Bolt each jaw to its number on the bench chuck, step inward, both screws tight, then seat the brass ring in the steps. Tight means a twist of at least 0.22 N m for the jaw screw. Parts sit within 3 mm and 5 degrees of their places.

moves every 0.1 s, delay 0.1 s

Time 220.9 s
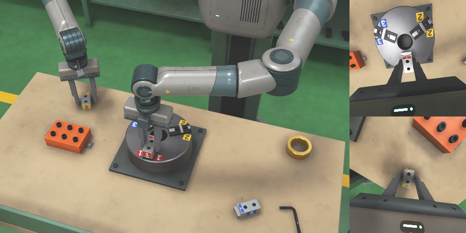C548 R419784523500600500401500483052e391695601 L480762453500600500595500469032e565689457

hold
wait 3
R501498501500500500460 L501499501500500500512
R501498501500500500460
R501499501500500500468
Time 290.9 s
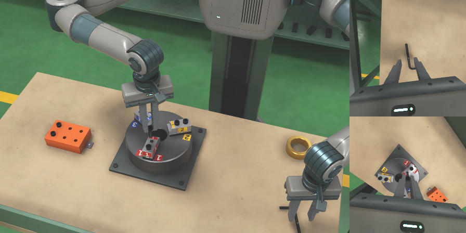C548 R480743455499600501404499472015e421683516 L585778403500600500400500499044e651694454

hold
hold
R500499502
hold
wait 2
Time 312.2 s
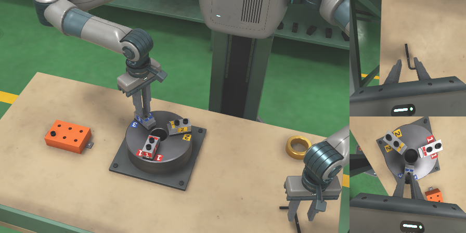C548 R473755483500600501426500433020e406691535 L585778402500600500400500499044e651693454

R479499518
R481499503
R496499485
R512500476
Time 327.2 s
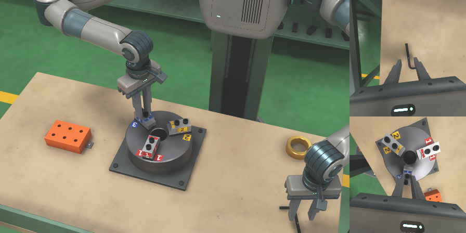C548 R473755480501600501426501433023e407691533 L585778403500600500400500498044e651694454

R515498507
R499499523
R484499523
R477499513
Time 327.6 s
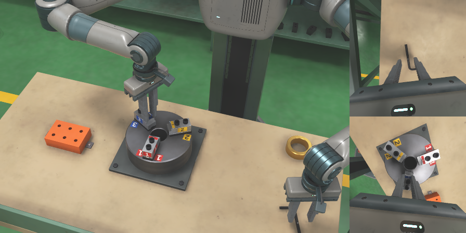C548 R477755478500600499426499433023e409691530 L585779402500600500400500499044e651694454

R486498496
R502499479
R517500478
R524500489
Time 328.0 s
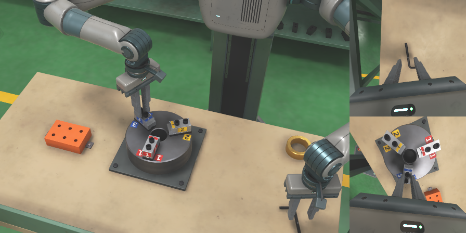C548 R473755481501600500426501433022e407692534 L585777404500600500400500499044e651693454

R515500507e506497492
R498500524
R484499524
R477499514
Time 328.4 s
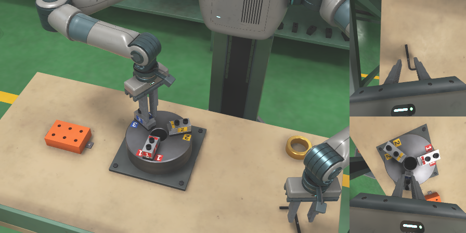C548 R477755478500600499426499433022e409691530 L585779402500600500400500498044e651693454

R486499495
R502499479
R517500478
R523500489
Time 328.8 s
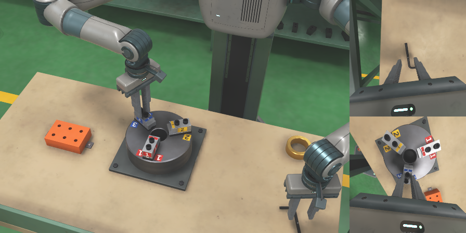C548 R473755481501600500426501433022e407691534 L585777404500600500400500499044e651693454

R515500507
R498500524
R484499524
R477499513
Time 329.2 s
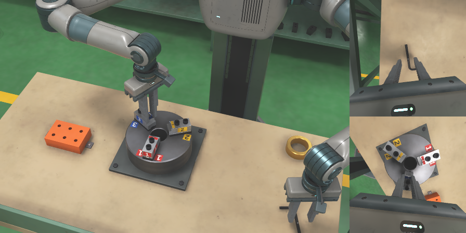C548 R477756478500600499426499433022e409692530 L585779402500600500400500498044e651693454

R486499496
R502499479e510497484
R516501478e516497475
R523501489e516497478
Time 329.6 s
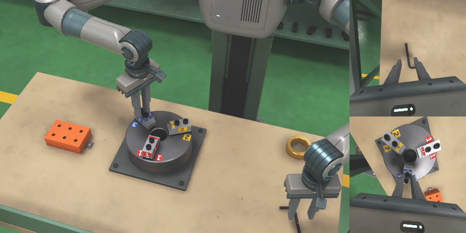C548 R473755481501600501426501433022e407692534 L585777404500600500400500499044e651693454

R515500507e506500492
R499500524
R484499524
R477499514
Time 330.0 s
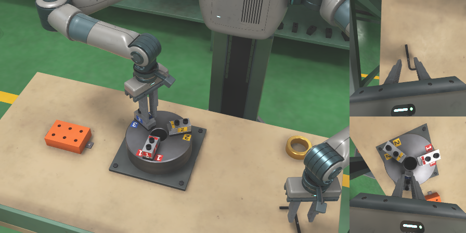C548 R477756478500600499426499433023e409691530 L585779402500600500400500498044e651693454

R486498496
R502499479
R516500478
R523500489
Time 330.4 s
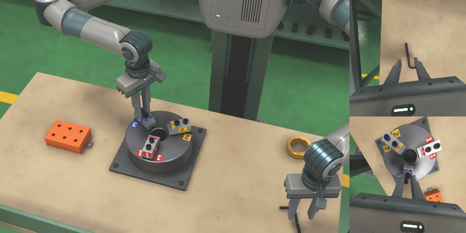C548 R473756481501600500426501433022e407692534 L585777404500600500400500499044e651693454

R515499507
R499499524
R484498524
R477498514
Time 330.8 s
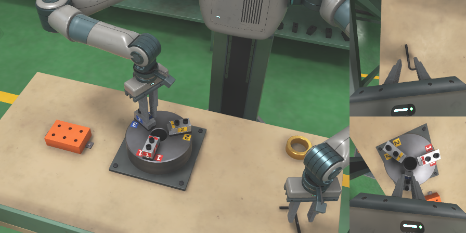C548 R477756478500600499426499433023e409692530 L585779402500600500400500498044e651693454

R486498496
R502499479e510497484
R516500478e516497475
R523500489
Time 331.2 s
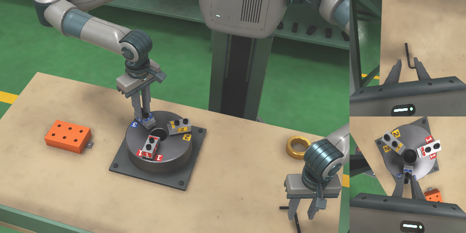C548 R473756481501600500426501433022e407692534 L585777404500600500400500499044e651693454

R516500506
R500500523
R484499524
R476499515
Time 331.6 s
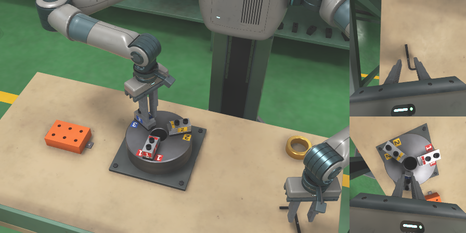C548 R478756478500600499426499433023e409691530 L585779402500600501400500498044e651694454

R485499497
R501499480
R516500478
R523499488
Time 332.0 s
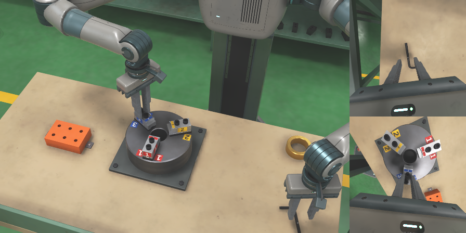C548 R473756481500600500426501433022e407692534 L585777404500600500400500499044e652694454

R516499505
R500499523
R487498526
R483499520
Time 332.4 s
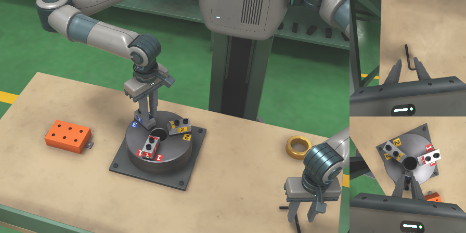C548 R478756478500600499426499433023e409692530 L585779402500600501400500498044e651694454

R487499511
R493499505
hold
hold
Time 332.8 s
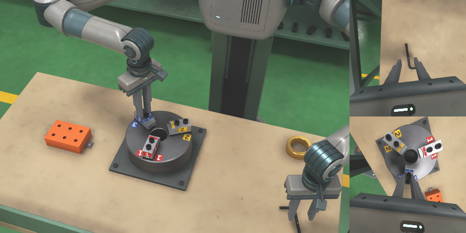C548 R473756483500600499426499433020e406692535 L585777403500600500400500498044e652694454

hold
hold
hold
hold
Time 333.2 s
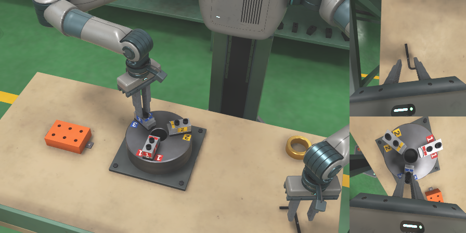C548 R473756482500600500426500433019e406692535 L585778403500600500400500499044e651694454

L500506501
L499514501
L499520501
L500520501
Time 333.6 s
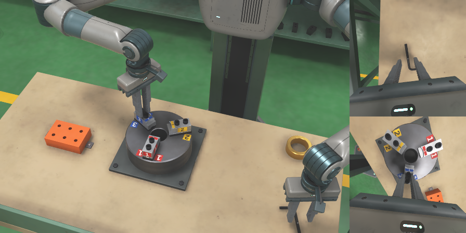C548 R473756482500600500426500433019e406692535 L584781403500600500400500499044e651695454

L500514501
hold
hold
hold
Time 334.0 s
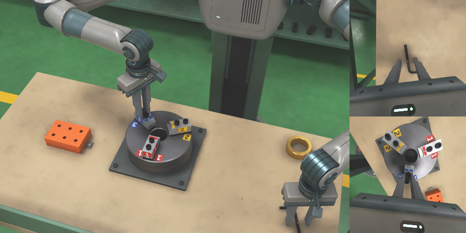C548 R473756482500600500426500433019e406692535 L584785403500600500400500499044e650698453

hold
L500499501500500500460
L501499501500500500460
L501499501500500500470
hold
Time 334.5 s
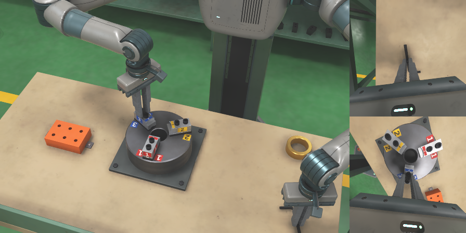C548 R473756482500600500426500433019e406692535 L584785403500600500400500499008e650698453

R500497501 L500494502
R500493501 L500486501
R500485501 L499469501500501500500e499485499
R501475500501502499500 L499450502500502500500e501474499
R502468498502505497500 L496434504500505499500e498466499
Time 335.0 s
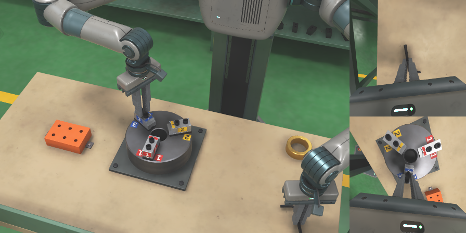C548 R473754482500600500426500433019e406691535 L584782403500600500400500499008e651696454

R503466496505510494500 L491426509500511498500e494464498
R504468492507516490504 L482427515499521495500e485463496
R506472487510522486500 L471433521499533492500e475464494
R508475483510527482503 L462446527497543490500e467469492
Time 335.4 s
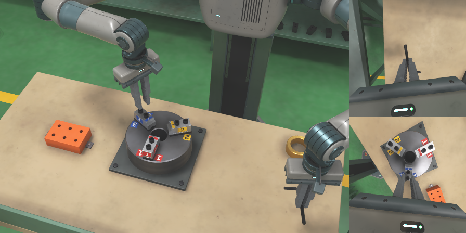C548 R473744481506600504420507441024e406686535 L582759405502600499401502510008e651684454

R509476480510530479500 L455460530496550489500e463473492
R510476478508532477503 L452473532494554489500e461479492
R510476477506532477500 L450481533492556490500e465482494
R510475476504532476503 L449486533490557492500e467486495
